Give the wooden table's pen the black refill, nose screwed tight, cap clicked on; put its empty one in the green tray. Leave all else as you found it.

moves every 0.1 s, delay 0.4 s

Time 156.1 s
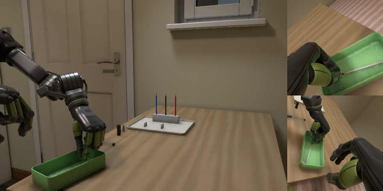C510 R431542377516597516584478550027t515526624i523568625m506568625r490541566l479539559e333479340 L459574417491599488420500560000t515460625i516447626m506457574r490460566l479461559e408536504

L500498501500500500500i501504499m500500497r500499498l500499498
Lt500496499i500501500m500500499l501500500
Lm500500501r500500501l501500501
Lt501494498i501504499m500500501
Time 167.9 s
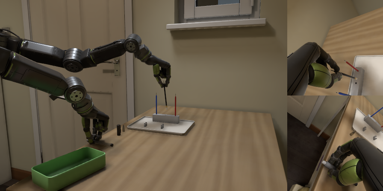C510 R456577464500600500543500590006t516535624i524557624m507556625r490543556l478542551e394498399 L521536521514599504402514486000t515461624i516445625m507457568r490459560l479460555e421511541

L449497495498533495500i501506498m500499499l500500499
L448499496498532495500t501493498m500499498r500499499
L448502496497529494500i501507498m500499498r500499498l500499498e467509541
L449505497495524491500m500500498
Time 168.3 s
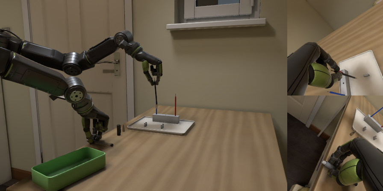C510 R456577464500600500543500590006t516535624i524557624m507556625r490543556l478542551e394498399 L507533511515599498405515527000t515461624i516445625m507457568r490459560l479460555e414518554

L451510498492515489500m500500498r499500498e454505543
L454515499490507487500e449500542
L459517499489502487500e450497536
L465517499489498488500
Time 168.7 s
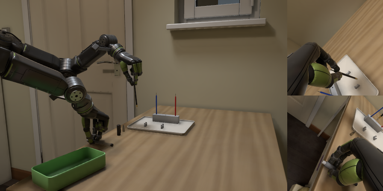C510 R456577464500600500543500590006t516535624i524557624m507556625r490543556l478542551e394499399 L487533509521597489425523562000t516460624i516445625m507455567r490458559l479460554e404522568

L468517499490497489500
L468517498490497488500
L466518498489496487500
L465520499489496487500
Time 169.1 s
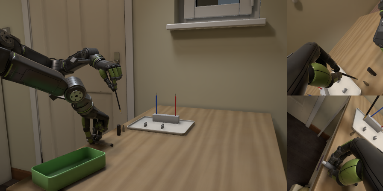C510 R456577464500600500543500590006t515535624i524557624m507556625r490543556l478542551e394499399 L468538507536589473441544568000t516461624i516445626m507455565r490458558l478459552e383522586

L461523499488495486500
L457527497486494484500
L456530493485494482500
L459532488485494480500
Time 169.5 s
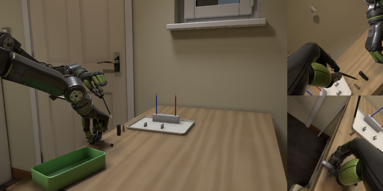C510 R456577464500600500543500590006t516535624i524557624m507556625r490543556l478542551e394499399 L454545506554575462449565556000t516461624i516445626m507455565r490458558l478459552e362531589

L465535481484494480500
L472538473483495481500
L478538468484496481500
L481536467485496481500
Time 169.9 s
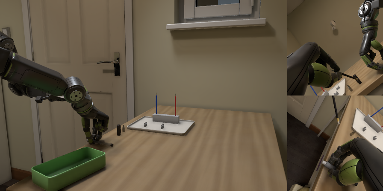C510 R456577464500600500543500590006t515536624i524557624m507556625r490543556l478542551e394499399 L436555505572551453464586537000t516461624i516445626m507455565r490458558l478459552e333544580

L487530469488497486500
L496523474492498492500
L503515480496499496500
L506509486t501495498i501506498
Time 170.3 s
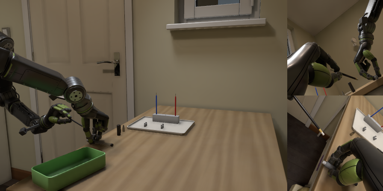C510 R456577464501600500543500590006t515536624i524557624m507556625r490543556l478542551e394499399 L423569496587514452490599511000t516461624i516445626m507455565r490458558l478459552e325556562

L505505492i501505498
Lt500496499i500504499m500500501r500500501l501500501
L501501499m500501502r500500502l501501501
Lt500496499l501501502
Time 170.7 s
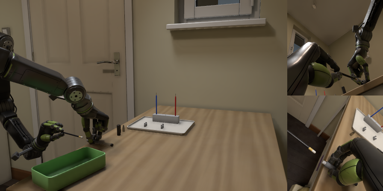C510 R456577464500600500543500590006t515536624i524557624m507556625r490543556l478542551e394499399 L419579485589494456506600497000t516461624i516445626m507455565r490458558l478459552e332565543

Lm500500502
hold
hold
L503501500
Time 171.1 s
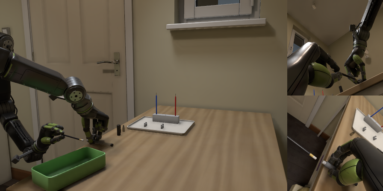C510 R456577464500600500543500590006t515536624i524557624m507556625r490543556l478542551e394499399 L420580484589494455505600497000t515461624i516445626m507456566r490458559l479459553e332566543

L503502501
hold
hold
L503499499499501498500
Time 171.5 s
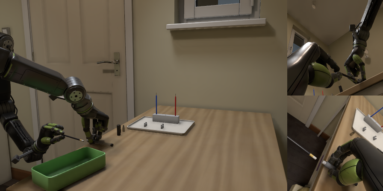C510 R456577464500600500543500590006t515536624i524557624m507556625r490543556l478542551e394499399 L420580484589494455505600498000t515461624i516445626m507456568r490458560l479460554e332566543

L505499498498502496500
L506500497498502496500
L506500497
L504500498
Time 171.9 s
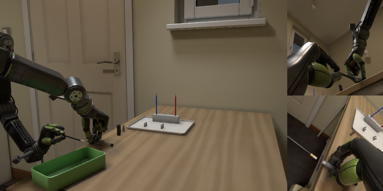C510 R456577464500600500543500590006t515536624i524557624m507556625r490543556l478542551e394499399 L421580484589494455505600497000t515461624i516445626m507456568r490458560l479460554e333566543

L502500499
hold
hold
L503500499
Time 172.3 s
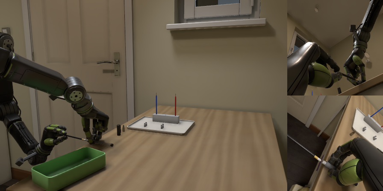C510 R456577464500600500543500590006t515536624i524557624m507556625r490543556l478542551e394499399 L423580483588489454510599495000t515461624i516445626m507456568r490458560l479460554e337567541

L504500498
L505499498
L505500497
L507500496
L508500496
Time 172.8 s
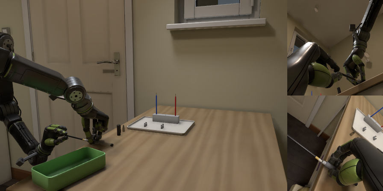C510 R456577464500600500543500590006t515536624i524557624m507556625r490543556l478542551e394499399 L424580482588489454510599495000t515461624i516445626m507456568r490458560l479460554e338567540

L509500496
L507501496
L504500497
hold
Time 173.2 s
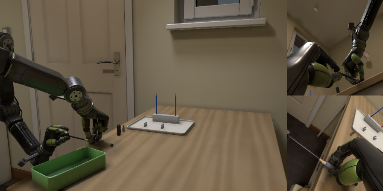C510 R456577464500600500543500590006t515536624i524557624m507556625r490543556l478542551e394499399 L427580481588489454510599495000t515461624i516445626m507456568r490458560l479460554e340568539

hold
L501500500
hold
L505500497
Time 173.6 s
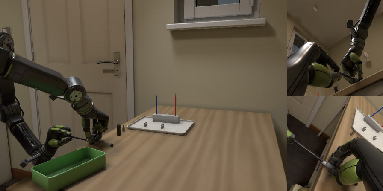C510 R456577464500600500543500590006t515536624i524557624m507556625r490543556l478542551e394499399 L428580480588489454510599495000t515461624i516445626m507456568r490458560l479460554e342568538

L510500494
L515500491
L519499490
L521499489
L521500488
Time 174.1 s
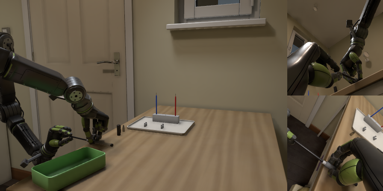C510 R456577464500600500543500590006t515536624i524557624m507556625r490543556l478542551e394499399 L430580479588489454510599495000t515461624i516445626m507456568r490458560l479460554e343568537

L519500489
L517499491
L512499493
L508499495
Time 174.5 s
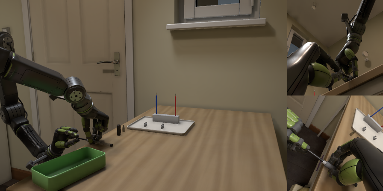C510 R456577464500600500543500590006t516536624i524557624m507556625r490543556l478542551e394499399 L439580474588489454510599495000t515461624i516445626m507456568r490458560l479460554e351569531

L507500497
L506500497
hold
hold
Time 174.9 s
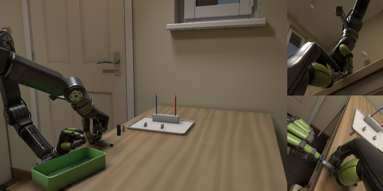C510 R456577464500600500543500590006t516536624i524557624m507556625r490543556l478542551e394499399 L444580471588489454510599495000t515461624i516445626m507456568r490458560l479460554e355569528

hold
hold
hold
hold
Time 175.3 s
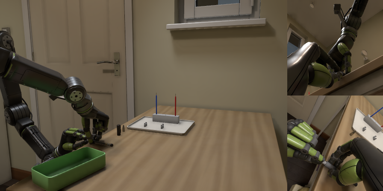C510 R456577464500600500543500590006t516536624i524557624m507556625r490543556l478542551e394499399 L446580470588489454510599495000t515461624i516445626m507456568r490458560l479460554e357568526

hold
Lt500498499i500502499
Lt500501500i500501500
Lt500502500i500498500
Lt500504500i499496500
Lt500506500i499493499m500500502r500501502l500500501
Lt500504500m500501503r500502503l500500502
Li500497500m500501504r500501504
Lm500501504r500501503l500500502
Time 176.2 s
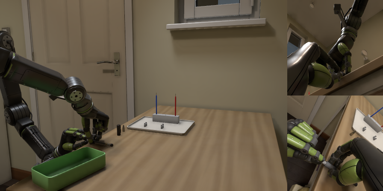C510 R456577464500600500543500590006t516536624i524557624m507556625r490543556l478542551e394499399 L446580470588489454510599495000t515464624i516444626m507456568r490458560l479460554e357568526

L500499500
Lm499500502r500500502l500500502
hold
hold
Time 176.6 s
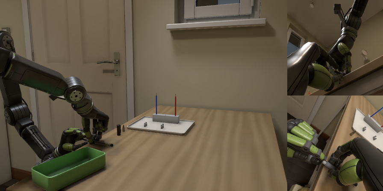C510 R456577464500600500543500590006t516536624i524557624m507556625r490543556l478542551e394499399 L446580470588489454510599495005t515467624i516438625m507457571r490460563l478460556e357568526

L495500503l501501501
L489500507
L483499511
L481498515501500502500
L490490522506502508500e474495539
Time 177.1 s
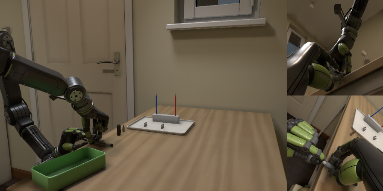C510 R456577464500600500543500590006t516536624i524557624m507556625r490543556l478542551e394499399 L445580470588489454510599495005t515468624i516438626m506457574r490460566l478460558e356569527

L500481529512504514500e473488556
L504475532515505517500e476481561
L506473533516505519500e482475560
L510473530517505520500
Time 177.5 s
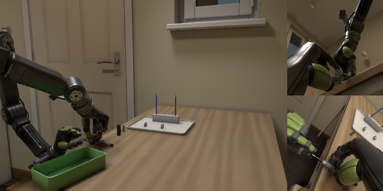C510 R456577464500600500543500590006t516536624i524557624m507556625r490543556l478542551e394499399 L439580475588491454508600496005t515468624i516438626m506457574r490460566l479461559e350569532

L513474526517505520500
L517478520517505520500
L521482515517506520500
L527486509517506520500
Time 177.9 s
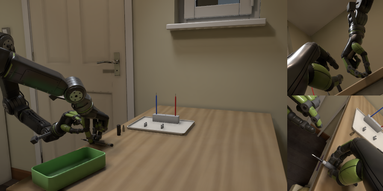C510 R456577464500600500543500590006t516536624i524557624m507556625r490543556l478542551e394499399 L440571487583523449484597518005t515468624i516438626m506457574r490460566l479461559e340561558

L531489503517506520500
L534491499517505520500e565465514
L535493498517504520500e561474499
L535494497517505520500e558484485
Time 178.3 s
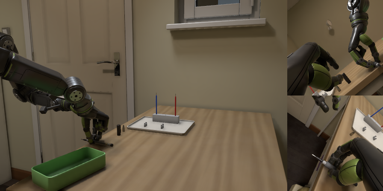C510 R456577464500600500543500590006t516536624i524557624m507556625r490543556l478542551e394499399 L446563497566559453460580544005t515468624i516438626m506457574r490460566l479461559e347548577

L535494497517506520500e557489474
L536493496517507520500e557489464
L535492495517506520500
L528493496514505516500
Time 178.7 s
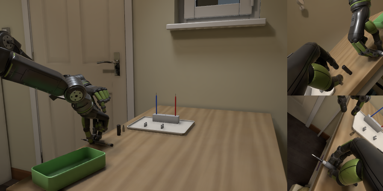C510 R456577464500600500543500590006t516535624i524557624m507556625r490543556l478542551e394499399 L460560498541586469443551565005t515468624i516438626m506457574r490460566l479461559e374535582

L518495497510503510500
L509497499506502505500
hold
L500499500
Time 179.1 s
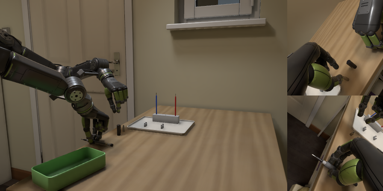C510 R456577464500600500543500590006t516535624i524557624m507556625r490543556l478542551e394498399 L474559498510599491439514578005t515468624i516438626m506457574r490460566l479461559e399529567

hold
hold
hold
L500499499
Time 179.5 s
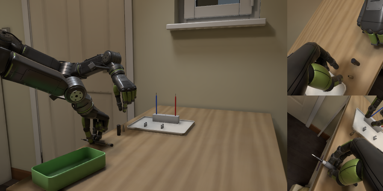C510 R456577464500600500543500590006t516535624i524557624m507556625r490543556l478542551e394498399 L479558498500600500442500581005t515468624i516438626m506457574r490460566l479461559e407526559

hold
L499499499
L499499499
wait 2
L500499499t500501500i500499500m500500501
Lt499508502i500490502m500499509
Lt499523502i501477502m499492528
Lt500535500i503468500m499465545
Lt501536497i507468497m500443540
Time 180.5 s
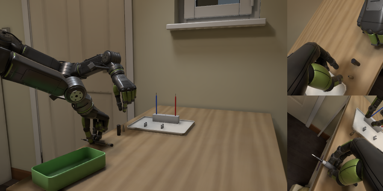C510 R456577464500600500543500590006t516535624i524557624m507556625r490543556l478542551e394498399 L479557498500600500442500581005t515468624i516438626m506457574r490460566l479461559e407526559

Li506477496m501452521
Li505488497m502468504
Li502496499m501487500
hold
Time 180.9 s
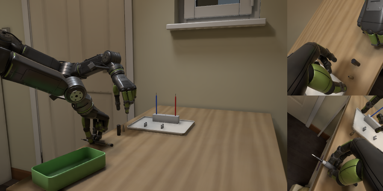C510 R456577464500600500543500590006t516535624i524557624m507556625r490543556l478542551e394498399 L479557498500600500442500581055t515495626i518411627m504438614r490460566l479461559e407526559

Lt500491501i500514501m500512500
L500500500t500489501i500516501m500512500
L500501500t499485501i500514501m500512500
L499503500t499488500i500512500m500512500
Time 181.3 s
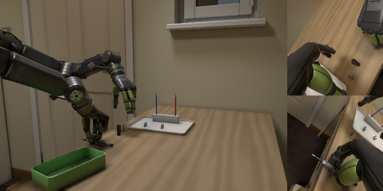C510 R456577464500600500543500590006t516535624i524557624m507556625r490543556l478542551e394498399 L479557498500600500442500581096t515512623i524394624m506395625r490460566l479461559e407526559

L499505499t500488500i500513500m500512500
L500506500t500487500i500511500m500512500
L500507500t500488500i500512500m500512500
L500507500t500490500i500512500m500512500
